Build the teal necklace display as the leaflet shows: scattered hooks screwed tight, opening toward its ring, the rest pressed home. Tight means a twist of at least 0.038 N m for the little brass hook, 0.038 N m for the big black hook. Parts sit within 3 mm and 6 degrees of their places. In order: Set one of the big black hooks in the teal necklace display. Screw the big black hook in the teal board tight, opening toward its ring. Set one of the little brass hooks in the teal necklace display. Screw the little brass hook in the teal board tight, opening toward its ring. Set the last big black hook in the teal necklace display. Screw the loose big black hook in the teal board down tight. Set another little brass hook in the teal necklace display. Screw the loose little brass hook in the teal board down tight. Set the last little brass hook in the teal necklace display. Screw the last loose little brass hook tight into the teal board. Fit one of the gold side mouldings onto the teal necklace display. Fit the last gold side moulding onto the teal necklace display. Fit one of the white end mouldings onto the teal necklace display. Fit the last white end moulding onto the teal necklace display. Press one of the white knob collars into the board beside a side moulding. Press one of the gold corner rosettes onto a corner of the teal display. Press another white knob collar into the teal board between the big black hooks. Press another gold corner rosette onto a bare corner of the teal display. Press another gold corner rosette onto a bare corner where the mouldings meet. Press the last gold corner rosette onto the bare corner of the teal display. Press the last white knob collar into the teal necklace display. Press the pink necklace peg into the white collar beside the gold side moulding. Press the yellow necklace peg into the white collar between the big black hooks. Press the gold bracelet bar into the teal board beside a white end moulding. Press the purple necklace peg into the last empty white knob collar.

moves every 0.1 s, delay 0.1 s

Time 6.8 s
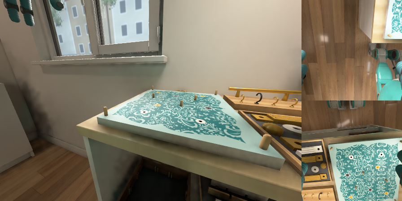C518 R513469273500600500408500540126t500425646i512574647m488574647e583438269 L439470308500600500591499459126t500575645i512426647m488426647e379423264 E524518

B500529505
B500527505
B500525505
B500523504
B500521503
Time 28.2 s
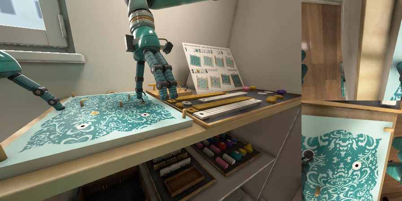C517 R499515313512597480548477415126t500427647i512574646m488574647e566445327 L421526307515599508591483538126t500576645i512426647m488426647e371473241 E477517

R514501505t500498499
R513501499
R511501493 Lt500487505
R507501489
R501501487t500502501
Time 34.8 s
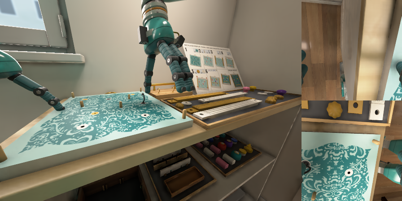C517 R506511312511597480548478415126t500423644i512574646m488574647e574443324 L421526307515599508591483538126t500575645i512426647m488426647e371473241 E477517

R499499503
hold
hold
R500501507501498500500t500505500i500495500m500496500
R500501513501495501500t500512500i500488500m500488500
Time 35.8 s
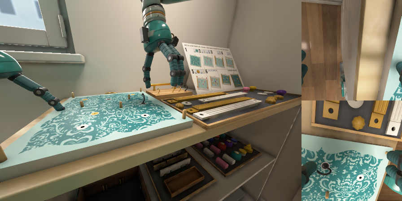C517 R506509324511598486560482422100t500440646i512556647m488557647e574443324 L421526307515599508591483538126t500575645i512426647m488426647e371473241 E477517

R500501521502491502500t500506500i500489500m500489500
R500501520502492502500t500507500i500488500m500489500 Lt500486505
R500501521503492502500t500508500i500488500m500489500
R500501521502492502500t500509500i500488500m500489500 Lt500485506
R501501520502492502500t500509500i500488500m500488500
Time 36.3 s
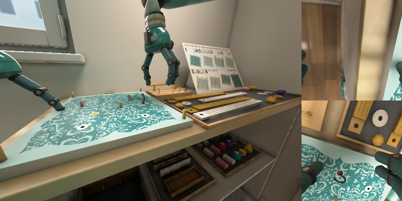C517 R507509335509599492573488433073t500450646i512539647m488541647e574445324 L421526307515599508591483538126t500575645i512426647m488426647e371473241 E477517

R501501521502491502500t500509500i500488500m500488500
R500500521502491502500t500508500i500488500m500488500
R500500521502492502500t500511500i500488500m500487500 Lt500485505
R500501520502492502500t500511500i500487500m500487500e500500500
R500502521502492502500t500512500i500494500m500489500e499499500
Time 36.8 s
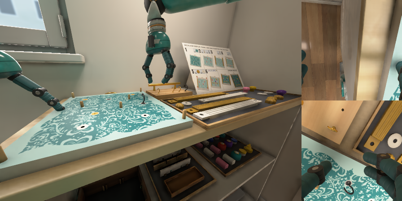C517 R507509346506600496583493445043t500464646i512523647m488524647e575446325 L421526307515599508591483538126t500575646i512426647m488426647e371473240 E477517

R500502521502492502500t500513499i500494499m500494499
R501502520501491503500t500514499m500496499 Lt500486504
R500503519501491503500t500504499i500496499m500496499
R500505517501493502500t500513495i500487496m500488496
R500505513501495501500t500505500i500499500m500500501
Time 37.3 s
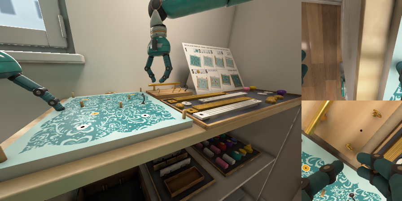C517 R507510356501600499591498459018t500479645i512515646m488514646e574447325 L421526307515599508591483538126t500575645i512426647m488426647e371473240 E477517

R500503508501497501500t500512497i500494498m500494498
Rt500497502i500506502m500506502
Rt500498502m500504501
hold
R500502501 Lt500485505
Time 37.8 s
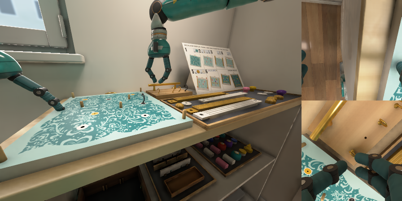C517 R508511359500600500593500462010t500485644i512512646m488512646e574448325 L421527307515599508591483538126t500575645i512426647m488426647e371473241 E477517

R500507499
R500511497
R500514497499500500500
R500515499
R499513500
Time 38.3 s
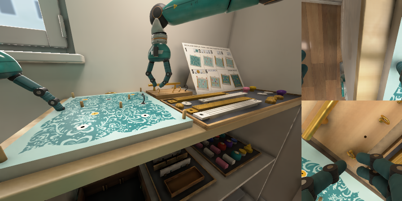C517 R508516357500600500593500462014t500484646i512515646m488514646e575450326 L421527307515599508591483538126t500575645i512426647m488426647e371473241 E477517

R499511500
hold
R500503501
Rt500505500i500496500m500496500
Rt500506500m500495500 Lt500485506
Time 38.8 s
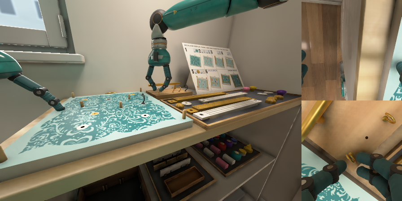C517 R508519357500600500593500462014t500484646i512515646m488514646e575452326 L421527307515599508591483538126t500575645i512426647m488426647e371473241 E477517

Rt500506500i500495500
Rt500506500i500495500m500495500
Rt500506500i500495500m500495500
Ri500495500m500495500
Rt500502499i500499500m500499500 Lt500485505
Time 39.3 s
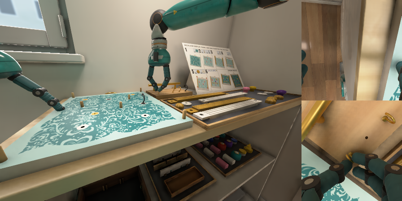C517 R508519357500600500593500462000t500492646i512509647m488508647e575452326 L421526307515599508591483538126t500575646i512426647m488426647e371473240 E477517

Rt500503498i500498499m500499499
hold
Rt500503499i500497499m500498499 Lt500485504
hold
R499500502
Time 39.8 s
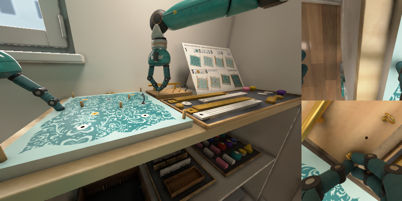C517 R508519357500600500593500462000t500495645i512507647m488506646e575452326 L421526307515599508591483538126t500575646i512426647m488426647e371473240 E477517

R499496501
R498492501
R495488500
R488486498
R473491493
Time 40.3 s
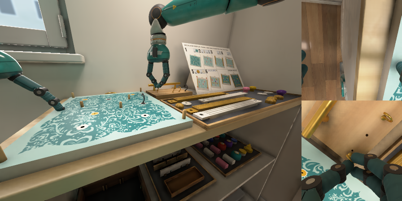C517 R507516357500600500593500462000t500495645i512507647m488505646e574450326 L421527307515599508591483538126t500575645i512426647m488426647e371473241 E477517

R459498489e468498506
R452501487e460498506
R449501486e458500504 Lt500485505
R448501486e454501502
R450502486e456502499
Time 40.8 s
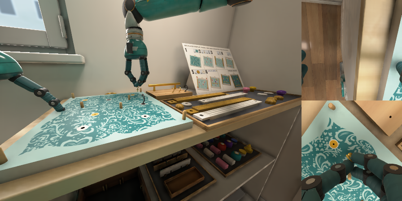C517 R485512350500600499593499464000t500495645i512507647m488505646e559449330 L424526306515599508590483540126t500575645i512426647m488426647e375472239 E477517

R450501487e456502496 Lt500485506
R450501486e454502493
R449501486
R450501486
R453501487 L499515499t500485505
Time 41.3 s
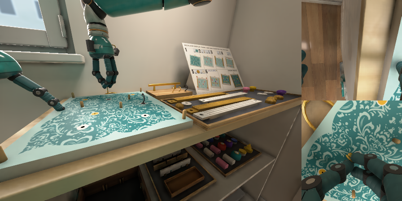C517 R455513342501600499593499462000t500495645i512507647m488505646e531451326 L421526307515599508591483538126t500575646i512426647m488426647e371473241 E477517

R457502488
R467503491
R478504495
R489503499
hold
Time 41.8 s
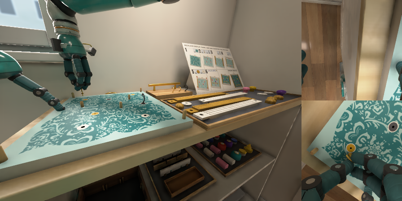C517 R438514337501600499593499462000t500495645i512507647m488505646e510454318 L421527307515599508591483538126t500575646i512426647m488426647e371473241 E477517

hold
hold
hold
R500502502500501499500
R500504503500502497500
R500505503500502496500
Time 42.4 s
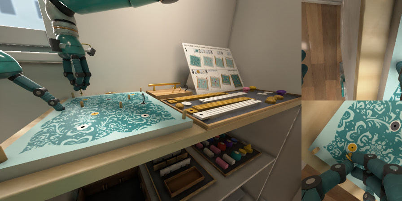C517 R437514337501600500592499462000t500495645i512507647m488505646e509454317 L421526307515599508591483538126t500575646i512426647m488426647e371473241 E477517

R501505503500501496500 Lt500486504
R501505503500501496500
R501504503500502497500
R500503502500501498500
hold
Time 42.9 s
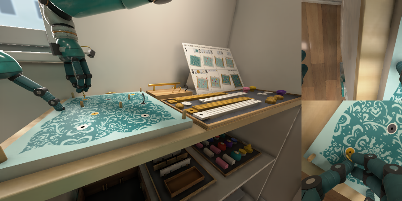C517 R438516337507600500591493459000t500495645i512507647m488505646e505456314 L421527307515599508591483538126t500575645i512426647m488426647e371473241 E477517

R499501501
R499501501
hold
R499503501
R499504501 Lt500485505
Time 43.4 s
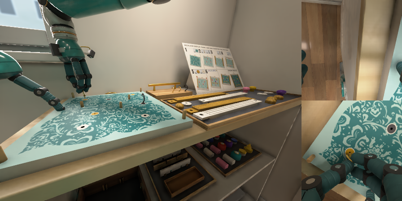C517 R438517338508600500591492459000t500495645i512507647m488505646e504456314 L421527307515599508591483538126t500575645i512426647m488426647e371473241 E477517

R499505502
R499504502
R500504501 Lt500485506
R500504501
hold
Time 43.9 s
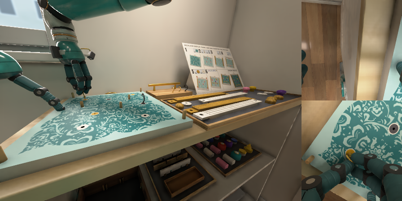C517 R438518338508600500591492459000t500495645i512507647m488505646e504457314 L421527307515599508591483538126t500575645i512426647m488426647e371473241 E477517

hold
R499500501
R499498501
hold
hold
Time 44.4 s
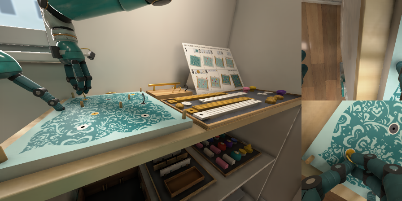C517 R438518338508600500591492459000t500495645i512507647m488505646e504457314 L421526307515599508591483538126t500575646i512426647m488426647e371473241 E477517

hold
R500497501499499500500
R500494501499499501500 Lt500486504
R499494500500499503500
R499496498500498504500
R499497498499498504500 Lt500486505
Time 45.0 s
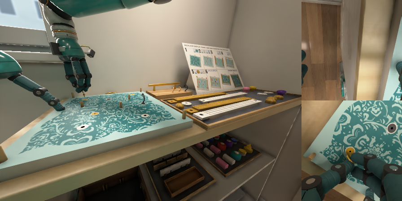C517 R438516337506600500591494460000t500495645i512507647m488505646e505455315 L421527307515599508591483538126t500575645i512426647m488426647e371473241 E477517

R499497499499498504500
R499499500
hold
hold
R500503502499501499500
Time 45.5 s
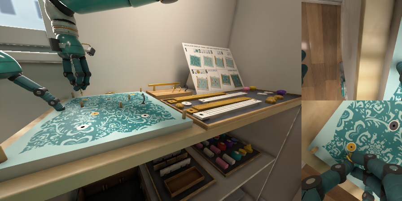C517 R438514336501600499593499462000t500495645i512507647m488505646e509454317 L421527307515599508591483538126t500575645i512426647m488426647e371473241 E477517

R500505503498501498500 Lt500485505
R500506504498501497500
R500506504499501497500
R500506504499502497500
R500506504499502497500
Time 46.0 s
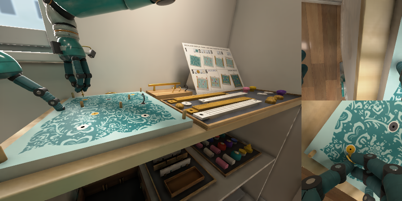C517 R438516337504600497592495461000t500495645i512507647m488505646e506456315 L421527307515599508591483538126t500575645i512426647m488426647e371473241 E477517

hold
R500502502
hold
hold
R499502501
R499503501
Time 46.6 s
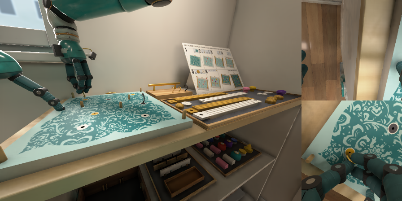C517 R438517338507600496591492459000t500495645i512507647m488505646e504457314 L421527307515599508591483538126t500575645i512426647m488426647e371473241 E477517

R499504502500500499500
R500504502
R500504501
R500504502
R499503501
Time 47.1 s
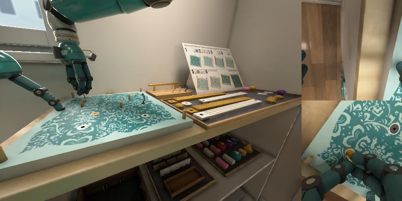C517 R438519338508600496591491459000t500495645i512507647m488505646e503458314 L421527307515599508591483538126t500575645i512426647m488426647e371473241 E477517

Ri500497499
R500499501 Lt500485506
R500497501
hold
R499499502 Lt500485505
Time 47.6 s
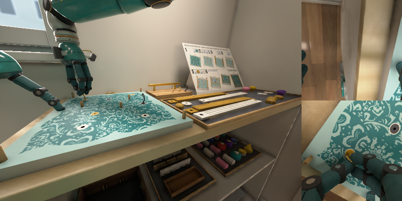C517 R438519338508600496591491459000t500495645i512506647m488505646e504458314 L421527307515599508591483538126t500575646i512426647m488426647e371473241 E477517

hold
hold
Rt500502499i500498499m500499500
R500500501t500501500i500499500
R500498501t500499500i500501500m500501500 Lt500486505
R500496501t500498500i500502500m500502500
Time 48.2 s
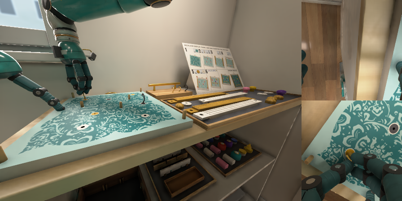C517 R438518338508600496591491459000t500494646i512507647m488505646e503458314 L421526307515599508591483538126t500575646i512426647m488426647e371473241 E477517

R501494500499502500500t500496500i500504500m500504500
R502493499499504499500t500491500i500508500m500509500
R503494498499505499500t500483500i500516500m500517501
R504496497499506499500t500477500i500522500m500524501 Lt500486504
R505497496499508498500t500473500i500527500m500528501
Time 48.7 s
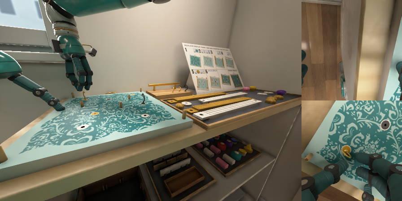C517 R439514336508600495588490454018t500482646i512517647m488517647e504456314 L421527307515599508591483538126t500575646i512426647m488426647e371473241 E477517

R505498495499509498500t500472500i500528500m500529500
R505498495499509498500t500472499i500529499m500529499
R506499495499509498500t500475499i500529499m500529499
R507499495498510498500t500471499i500524500m500525500 Lt500486505
R507499494498510498500t500480500i500516500
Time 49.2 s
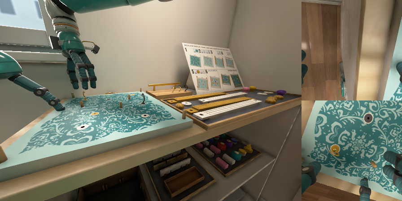C517 R443513333511599492579486440100t500442646i512559647m488559647e508454316 L421527307515599508591483538126t500575645i512426647m488426647e371473241 E477517

R507499494498510498500i500511500m500511500
R507499494498510498500m500505499
R507499494498511498500t500499500
R507499495498511498500i500501500
R506499495498509499500 Lt500486506
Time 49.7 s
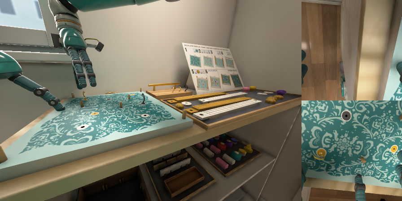C517 R447511329512598486565482426126t500425646i512574647m488574647e512452318 L421527307515599508591483538126t500576645i512426647m488426647e371473241 E477517

R506500495498509499500
R505500496498508499500 Lt500485506
R505499496498507499500
R504499497498507499500 Lt500485505
R503500498499506499500
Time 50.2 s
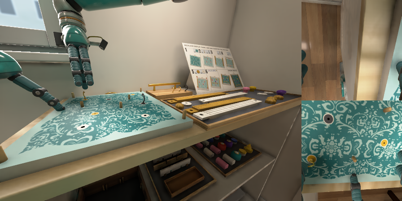C517 R450510326511598482552478417126t500425646i512574647m488574646e516452321 L421526307515599508591483538126t500575646i512426647m488426647e371473240 E477517

R502501500499503499500
hold
hold
hold
R499507500 Lt500486504
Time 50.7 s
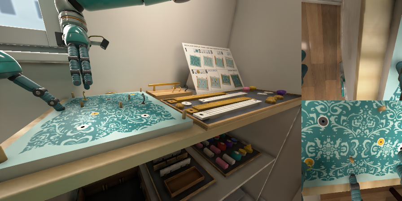C517 R451510325511597480548477416126t500425646i512574647m488574646e517452321 L421526307515599508591483538126t500575646i512426647m488426647e371473241 E477517

R499514500
R500515501
R500513501
R500508496 Lt500486505
R499504492
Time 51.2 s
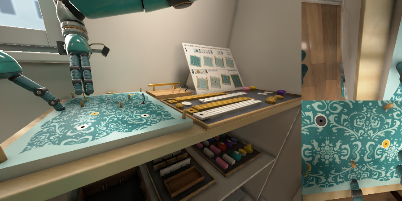C517 R451516324511597480548477416126t500425646i512574647m488574646e518454322 L421527307515599508591483538126t500575645i512426647m488426647e371473241 E477517

R496501491
R492501493
R488501496
R487501500
R489501506t500499499
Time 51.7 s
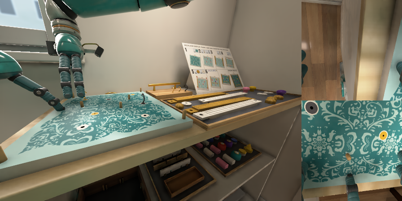C517 R448517320511597480548477415126t500426646i512574647m488574646e515455321 L421527307515599508591483538126t500575645i512426647m488426647e371473241 E477517

R492501510
R497502512
R501502513t500497499 Lt500485506
R506501512
R509501509
